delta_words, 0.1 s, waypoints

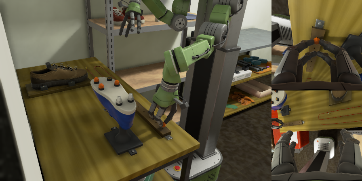R -29 270 1167, -18 87 -45, -44 34 83, 126, tips 18 -74 147, 18 74 147, -18 74 147, -18 -74 147. L 103 488 691, -12 99 12, -76 -1 -65, 11, tips 19 13 146, 18 -14 146, -18 -6 143, -18 7 143. Base. Camera 538, 1 47 88, 100 -2 0

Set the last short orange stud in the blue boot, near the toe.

R right 0 tipaway 0 L left 3 up 33 near 5 ccw 20 close 11t500489496i500516494m500507497r500494497 B500500500
